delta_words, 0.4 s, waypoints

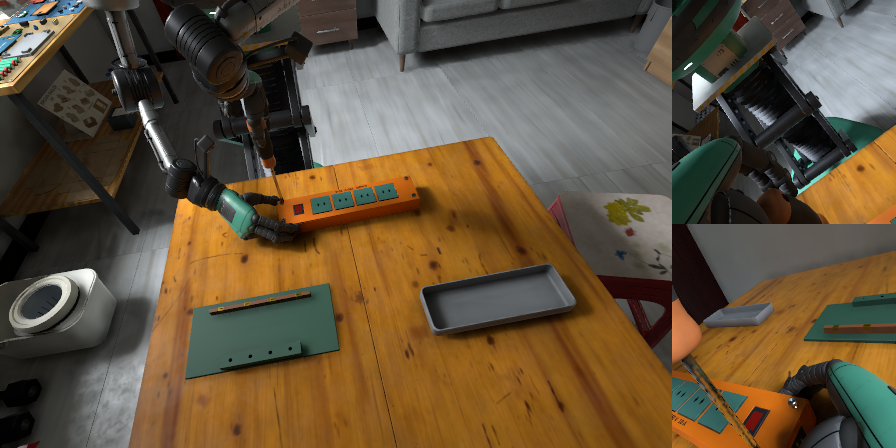R -159 533 476, 78 55 31, 37 0 -93, 68, tips 15 6 124, 23 91 125, 6 89 125, -10 43 56, -22 42 51. L -164 340 500, -3 100 3, 14 4 -99, 24, tips 14 -27 124, 23 -65 125, 6 -67 126, -10 -43 56, -21 -38 54. Base. Camera 1237, -8 77 64, 99 10 0

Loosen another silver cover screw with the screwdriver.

R right 0 tipaway 0 close 15t503529497i500484500m500484498r500499500l501500500 L right 1 up 4 tipaway 0 close 15t503473491i498512496m499515494r500500499l501500500 B500500500
